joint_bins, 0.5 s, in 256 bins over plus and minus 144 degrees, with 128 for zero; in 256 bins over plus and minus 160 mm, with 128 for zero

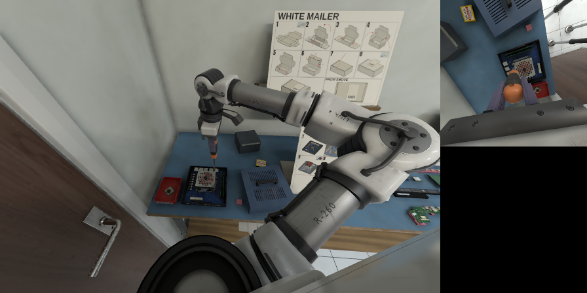R joints 80 112 -78 118 -65 90 156, 628 -109 240, 0 -1 -100, -90 43 0, 31. Torso joints 676. Base. Head -16 45. Camera 248 -23 621, 68 -20 -71, -28 -96 0

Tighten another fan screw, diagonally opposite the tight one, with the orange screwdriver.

126 123 132 127 126 134 98 50 127 128 128 128 128 128
